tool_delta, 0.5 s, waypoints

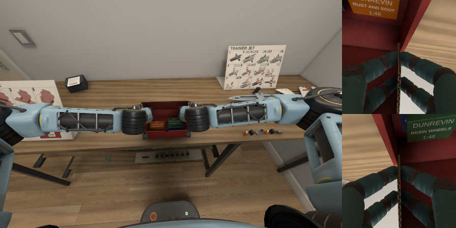R 76 412 379, -1 67 74, -100 -7 5, 0, tips 18 -6 129, 19 6 130, -19 7 130, -19 -5 130. L -125 413 368, -8 68 73, -98 7 -17, 0, tips 19 6 130, 19 -6 130, -19 -7 131, -19 5 130. Base. Head -4 48. Camera 1364, 0 75 67, 100 0 0

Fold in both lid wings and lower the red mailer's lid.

R524495503495476494500t500529479i500459462m500458461r500541462 L522505504505475507501t500472480i500542461m500543460r500461462 B500500500
